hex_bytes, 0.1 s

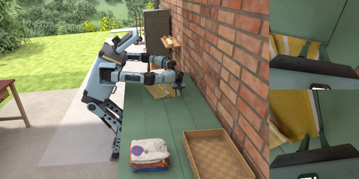R 334 921 1653, 1 100 -1, 100 -1 0, 33. L 319 921 1927, 0 100 1, 100 0 2, 34. Base. Camera 1717, -4 45 89, 100 9 0

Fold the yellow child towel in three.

8017FF814800800800B38800800814800800800B81800800800
